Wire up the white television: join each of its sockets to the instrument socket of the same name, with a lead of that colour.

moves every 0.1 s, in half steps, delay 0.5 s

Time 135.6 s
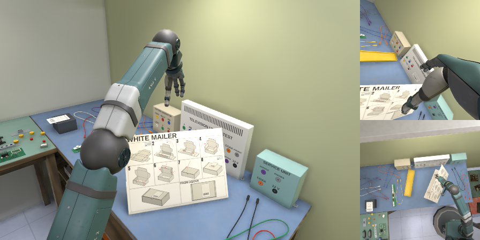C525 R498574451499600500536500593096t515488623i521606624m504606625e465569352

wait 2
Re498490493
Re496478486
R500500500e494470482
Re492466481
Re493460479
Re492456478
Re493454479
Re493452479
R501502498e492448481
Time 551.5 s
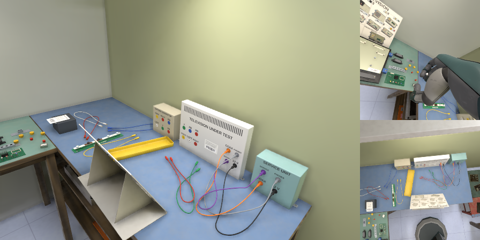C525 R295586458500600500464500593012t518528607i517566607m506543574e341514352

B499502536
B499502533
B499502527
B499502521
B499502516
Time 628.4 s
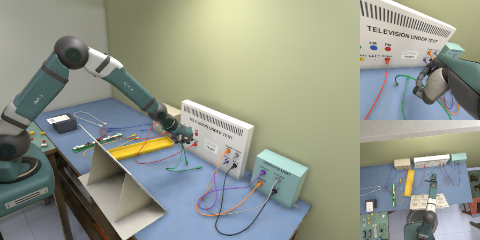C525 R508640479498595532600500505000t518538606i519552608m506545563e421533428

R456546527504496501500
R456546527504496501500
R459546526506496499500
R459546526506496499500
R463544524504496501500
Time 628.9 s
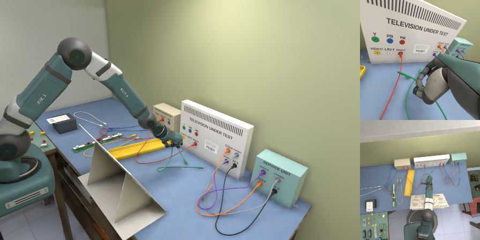C525 R497651486497593537600500507000t518538606i519552608m506545563e422536433

R468540521502496501500
R472538519502496501500
R475536519500494500500
R479532517500494500500
R480530515500496500500
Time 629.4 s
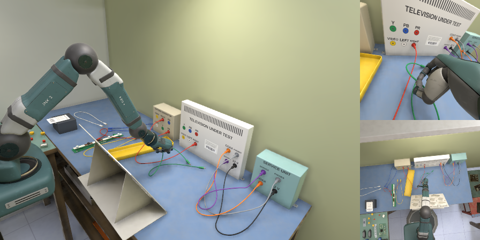C525 R486664493496591541599500511000t518538606i519552608m506545563e424542440

R487520510
R493510505
R499502502500500500500
hold
hold
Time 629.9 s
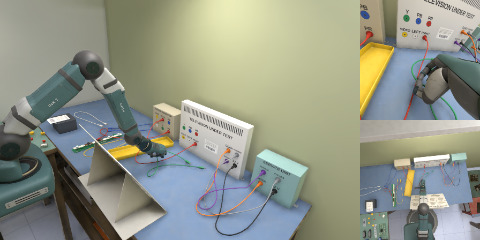C525 R479674498493591541599500516000t518538606i519552608m506545563e426548446

hold
hold
hold
hold
Rt501506497i501495496m500500501
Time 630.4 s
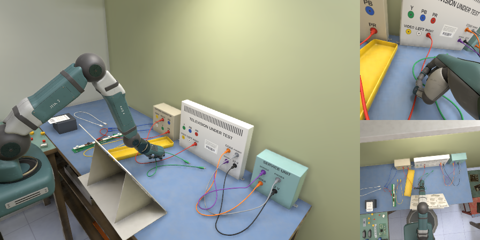C525 R478676499493591541599500516000t518538606i519552608m506545563e426548447

Rt500499499i500503498m500498503
Rt500492501i499511499m500500506
Rt499489501i498514500m500499507
Rt500490501
Rt500495500m500500506
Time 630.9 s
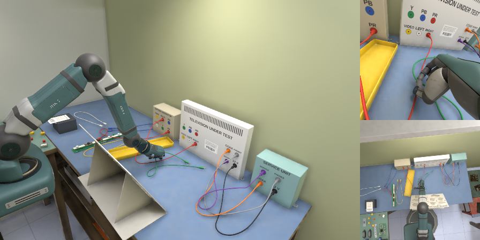C525 R478676499493591541599500516000t518538606i519552608m506545563e426548447

hold
hold
hold
hold
hold
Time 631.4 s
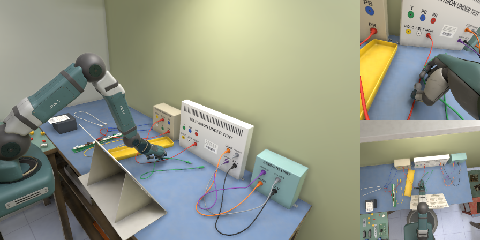C525 R478676499493591541599500516012t517528607i517566608m506543571e426548447

hold
R504500498498498499500
R508502496496498499500
R515500494493496499500
R521494493490492497500
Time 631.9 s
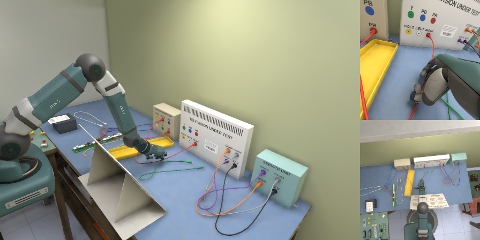C525 R478676499493591541599500516013t518527607i517567608m507544574e426548447

R522482492487490497500
R522470492485488496500
R523462493484486495500
R523462493482482494500
R523462493482480494500
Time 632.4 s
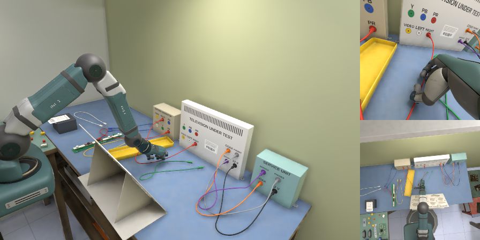C525 R480676498493592538598500519013t518527607i517567608m507544574e427548446

R523462490481478492500
R521462489482476491500
R520464491482476491500
R519466492481478492500
R517470491483480492500
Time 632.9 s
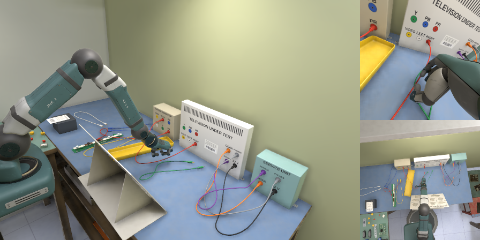C525 R486667495493597522594499533013t518527607i517567608m507544574e425543442

R513478493489484494500
R505490497
hold
R500500500500500500500
hold
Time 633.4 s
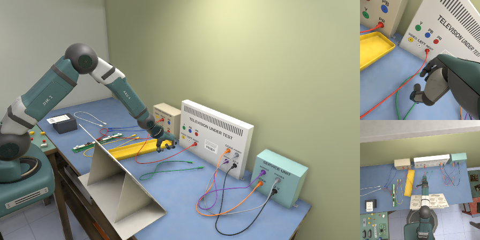C525 R492658492498600504585500552013t518527607i517567608m507544574e422539438

R507502501497496498500
R518506504495488491500
R529510505491482485500
R535510507488478483500
R538510507488476480500
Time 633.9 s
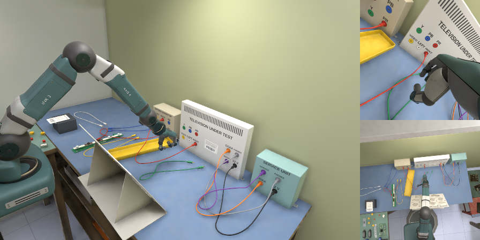C525 R493656491500600500582500557013t518527607i517567608m507544574e422538438

R538510507488476480500
R538510507488476480500
R538510507486476479500
R538510507486478479500
R538508507486478479500
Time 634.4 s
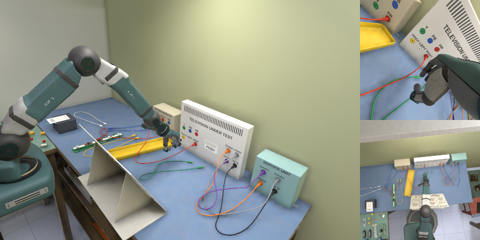C525 R502658492514599492571495570013t518527607i517567608m507544574e426543440

R538510507486478479500
R538510507486478479500
R538516507486480479500
R535526507485480480500
R531540506486482482500
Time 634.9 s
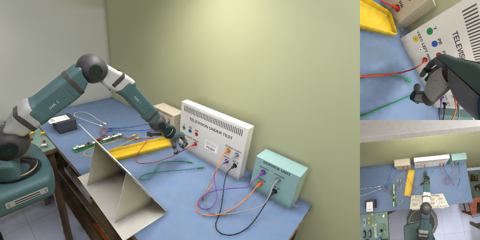C525 R513660494535592485553494585013t518527607i517567608m507544574e431549442

R526554505488486483500
R518546504491490488500
R507522501
R500508500i500499500
hold
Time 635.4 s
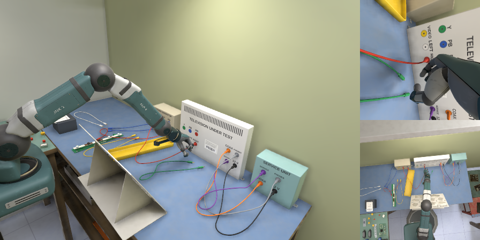C525 R523666496555581481535498594013t518527607i517567608m507544574e436558444

hold
hold
R494518501497498500500
R488532503497496500500
R486540504
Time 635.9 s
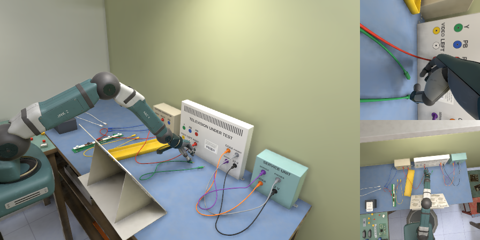C525 R526672497560578481531499595013t518527607i517566608m507544574e438564446

R490534503i500501500
R498524499497498500500
R501518496
R501510498
hold
hold
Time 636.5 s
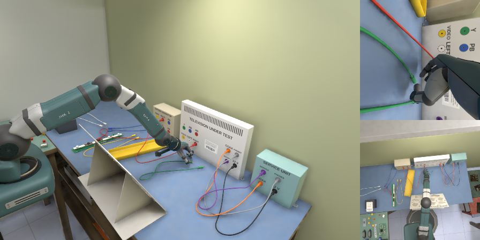C525 R523678498560578482529500596013t518527607i517566608m507544574e439568448

R499506494t500505500i500496500
R499506492
R499506492
Rt501502500i501496501
R499506494
Rt500498501i500496501
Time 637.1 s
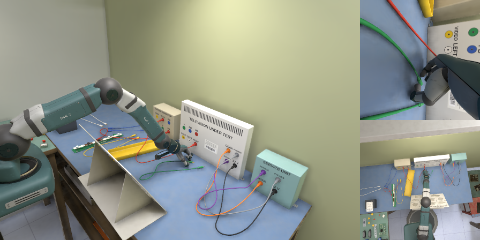C525 R523680498560578482528500596013t517528606i517566607m507544574e439569448

Rt500496500i500495500
hold
Ri500495500
hold
Ri500496500
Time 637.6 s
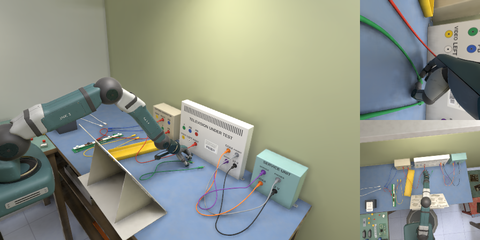C525 R523680497560577482529500596005t518533606i518562608m507544574e439569448

Ri500496500
Ri500496500
Ri500496501
hold
Ri500496500
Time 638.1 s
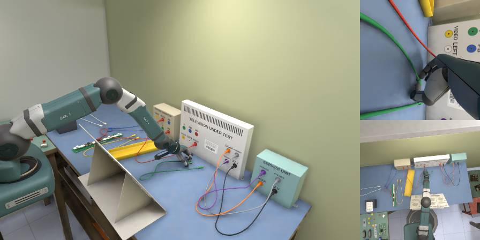C525 R523680497560578482529500596007t517529606i518557607m507544574e439569448

Ri501496500
hold
Rt500501500i500500501
Rt500506498i500496498m500500498
R498500496t501510496i501492495m500500497
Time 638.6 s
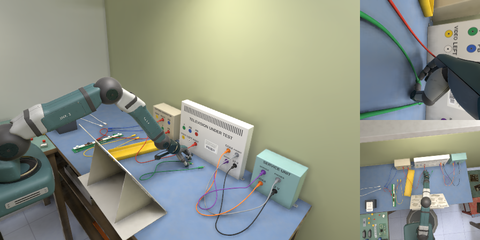C525 R523680497560578482529500596005t517529606i519553608m507544574e439569448

R498484496t501512495i502490494m500500497
R497464495t501511495i502488493m500500497
R490446490496498499500t501509495i500488493m500500497
R479440481487492500500t500506496i501491494m500500497
R468446472479486501500t500505496i501491495m500500497
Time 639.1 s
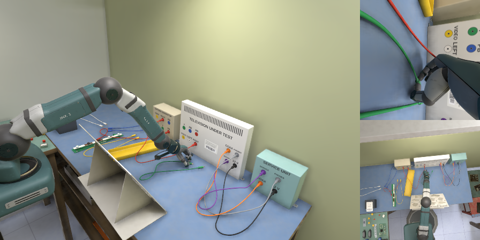C525 R523680497560578481529501596003t518531606i519552607m507544573e439568448

R455452480476480501500t500506496m500500497
R441458497476476501500t500507495i502490494m500500497
R430464524480474502500t500508495i502489493m500500497
R423470549484472500500t501510494i503488492m500500497
R418472562486470502500t501511493i502487491m500501498
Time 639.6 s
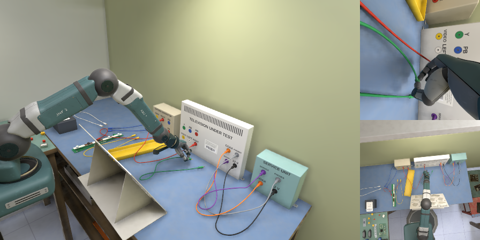C525 R520668494561576479525507597001t518533608i519553609m507544568e434556444

R417472567486470502500t501509494i502488492
R420476569487468500500t500508494i502489493m500501499
R423484572486468499500t501510494i503488493
R429492577486468499500t500509494i502489493
R437500583486468499500t500507495i501490494
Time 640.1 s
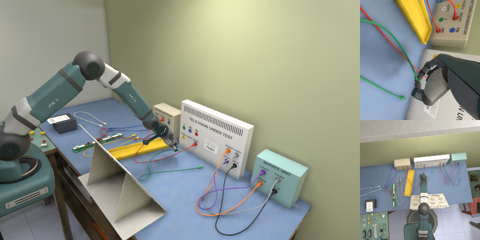C525 R502658499566572481501525597001t518533608i519553609m507544564e423544446

R443506588486468499500t500506496i502491495
R446508587484466498500
R455502586482466496500t501507496i497490493
R470490583482468496500t502508495i498489492
R485488577482470496500t502509494i498488491
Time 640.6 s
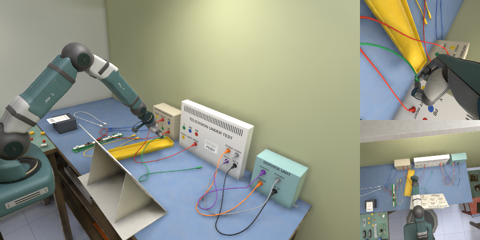C525 R482653519571570492473538588001t518533608i520553609m507545562e413542453

R494496569484472498500t502510494i501487491
R501518557487480497500t501512492i503486490
R508546542494488498500
R516558535498494499500t500513492i503485490
R524550537498498499500
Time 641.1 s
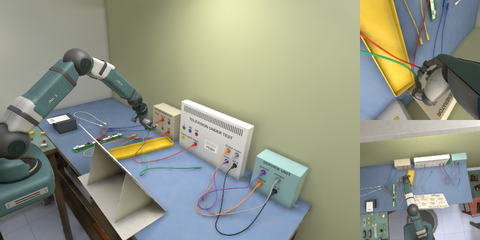C525 R471653542574567503449552568001t518533608i520553610m507545562e410551464

R526538535t500512493i503486491
R521532532t500513492i503485490
R511526524
R502522517501498498500t500514491
R497516510t500516490
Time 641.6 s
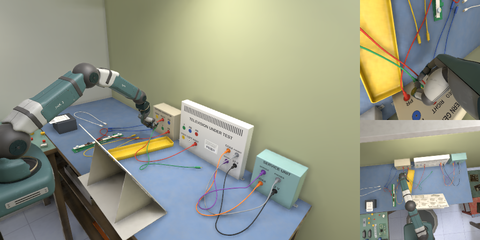C525 R474662556574567508441559556001t519533608i519553609m507545562e414569472

Rt500510495i501495498
Rt500510495i501494497
Rt500512493i502492495
Rt500513492
hold
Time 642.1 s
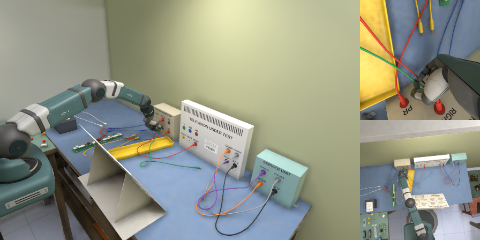C525 R477669562574567508441559556000t519535607i520546605m507545562e415580476

R500500500t501512493
hold
Rt501512494
hold
R492496491t500509495i501495496m500500502
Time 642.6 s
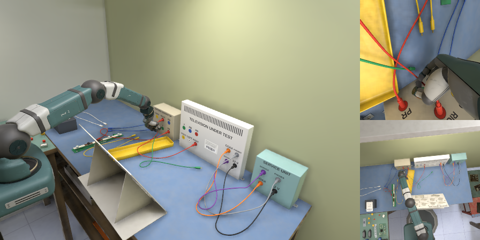C525 R477670563574567508441559556000t518536606i520546606m507545562e415580476

R479488481500498500500t500502498i500505500m500497504
R471480475t499497500i498514502m499499509
R466478468t500495501i498514502m500500506
R466474463503504502500t500495501i498510502m500500506
R468468460506510505500i499505501
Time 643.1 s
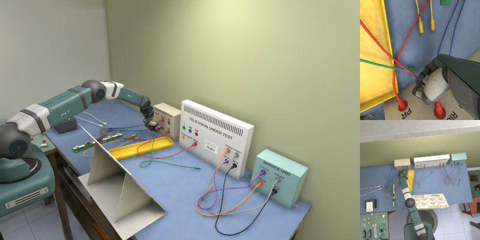C525 R477669563574567508441559556000t518537606i520546606m507545562e415578475

R469462455509520507500m500500503
R472460452513526510500
R479464455514530511500
R487474464516532512500i500499500
R499488476513532513500
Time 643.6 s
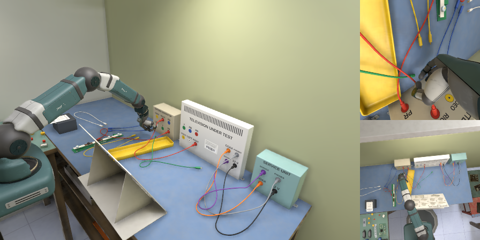C525 R468664554574567509441557558005t518532607i518561608m507543572e410561470

R507498485512532514500
R510502490512532514500
R507506491512530514500
R507506491513530513500
R510504490513530513500
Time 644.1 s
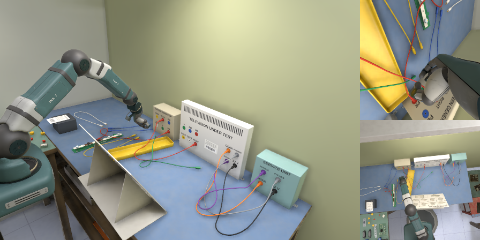C525 R462655543568573500454543578006t518532606i518562608m507544574e407547463

R510504490514532514500
R510504490514532514500
R509504489512530514500
R507506491512530514500
R509506489514530514500
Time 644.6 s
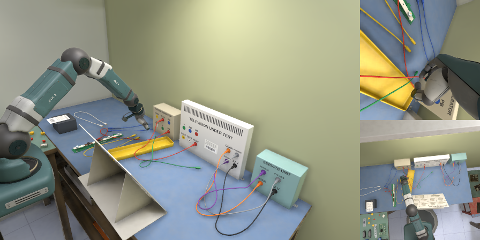C525 R464656540556582490475528593006t518532607i518562608m507544574e409547461

R509506489514530514500
R509504489514530514500
R509504489514530514500
R510504490514530514500
R509504489514530514500
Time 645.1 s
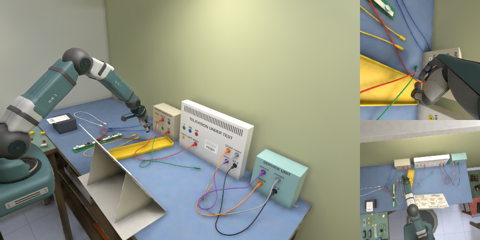C525 R466658537541590487501514599006t518532607i518562608m507544574e411547460

R509506489516530515500
R507506491516530515500
R507506491516528512500
R509504489516528512500
R510504487516530515500
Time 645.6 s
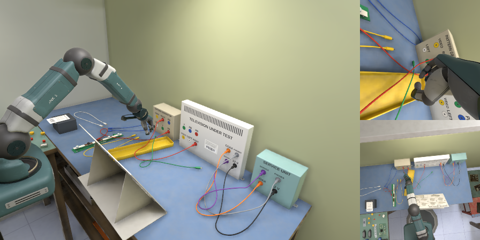C525 R467660534524597490528502596006t518532607i518562608m507544574e413547458

R509506489516530515500
R507506491516528515500
R509506489517528514500
R509504489517528514500
R509506489516528515500
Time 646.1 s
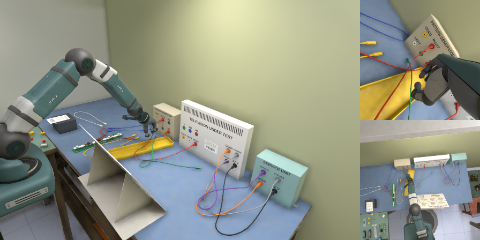C525 R469661532509600501554494584006t518532607i518562608m507544574e414546457

R509506489516528515500
R509506489519528515500
R507506488519528515500
R507506488519526515500
R507508491519526515500
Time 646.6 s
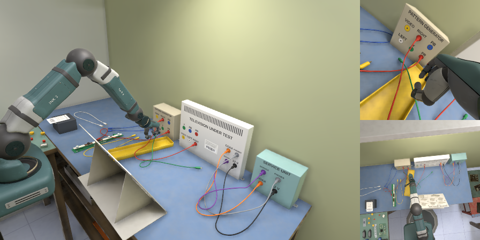C525 R471663530497599516576491565006t518532607i518562608m507544574e416547456

R507510491519526515500
R507510491517524514500
R507510491516522512500
R505508494509514507500
hold
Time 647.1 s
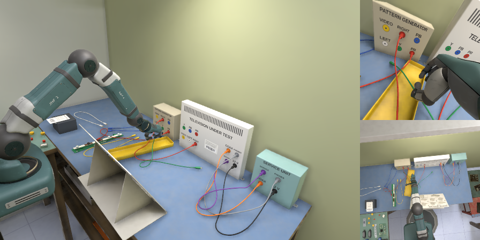C525 R472664528490593535591494541006t518532607i518562608m507544574e418548455

hold
R501500498500500500500
R500500500
R495504509500498500500
R492510519500496500500
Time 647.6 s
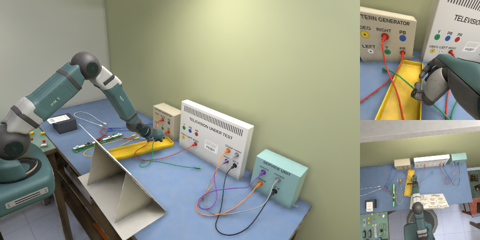C525 R474666526488587549597500524006t518532607i518562608m507544574e420549455

R490514528500496500500
R490516533500494500500
R489520527
R491520521500496500500
R494522513
R498520509
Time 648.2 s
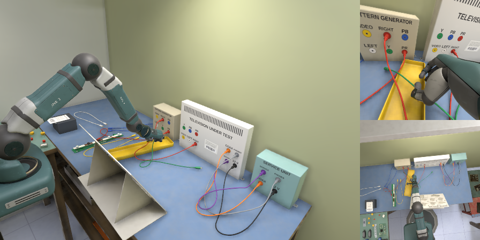C525 R472668530487587548597500526006t518532607i518562608m507544574e420551457

R498512503
R499504502
R500500500
hold
Rt500504500i501496500
